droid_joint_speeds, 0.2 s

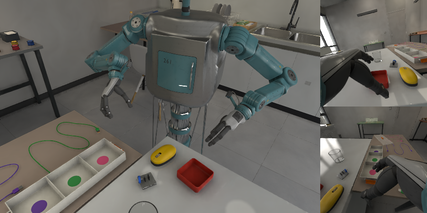R joints 41 45 -49 134 27 -79 107, 446 -107 173, 18 63 -76, 91 -40 -12, 79, tips 15 0 124, 21 93 125, 4 94 125. L joints -32 49 14 134 49 -26 34, 384 268 136, 36 -54 -76, -92 -7 -38, 96, tips 15 12 123, 21 -106 124, 4 -106 125. Torso joints 382. Base. Camera 1019 364 682, -74 -37 -56, -45 89 1

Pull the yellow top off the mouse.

[0.17, -0.07, -0.16, -0.20, 0.16, 0.27, -0.59, 0.18, 0.000, 0.000, 0.000, 0.000, 0.000, 0.000, 0.000, 0.000, 0.000, 0.24, 0.41, -0.46, -0.05, -0.03, 0.21, -0.37, 0.00, 0.000, 0.000, 0.000, 0.000, 0.000, 0.000, 0.000, 0.000, 0.000, 0.000, 0.000, 0.000, 0.00]
